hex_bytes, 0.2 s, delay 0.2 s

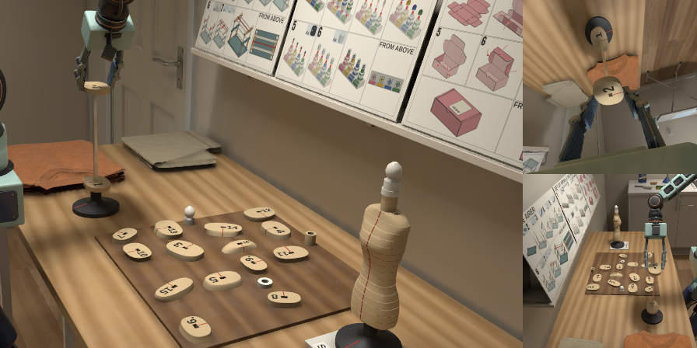R -354 313 1454, -30 81 51, -86 0 -50, 57. Base. Camera 634, 2 33 94, 100 -7 0

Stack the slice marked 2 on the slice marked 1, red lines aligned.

8258038338008008009E5800800800
